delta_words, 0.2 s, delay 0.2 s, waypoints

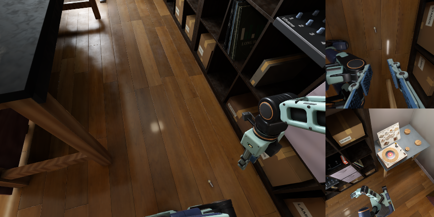R 317 587 137, 12 97 -22, 88 0 47, 40. Base. Head 84 58. Camera 1139, 0 85 53, 100 0 0

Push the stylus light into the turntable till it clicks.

R left 1 down 102 near 1 tipaway 1 B500500500 E498501
